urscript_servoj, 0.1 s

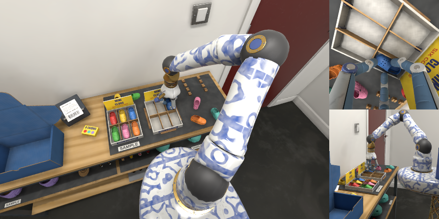R joints 52 47 59 115 -55 51 39, 472 -42 56, 0 0 -100, 100 0 0, 34, tips 0 -25 147, 22 13 146, -21 13 146. Torso joints 539. Base. Head -17 56. Camera 8 130 732, 53 -16 -83, -29 -96 0
servoj([0.8996, 0.8251, 1.0362, 2.0153, -0.9524, 0.8881, 0.6769])
rq_move(194)
set_thumb([0.000, -0.025, 0.147])
set_index([0.022, 0.013, 0.146])
set_middle([-0.021, 0.013, 0.146])
set_torso([0.539])
set_base([0.000, 0.000, 0.0000])
set_head([-0.2988, 0.9778])

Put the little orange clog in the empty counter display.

rq_move(193)
set_base([0.000, 0.000, -0.0001])
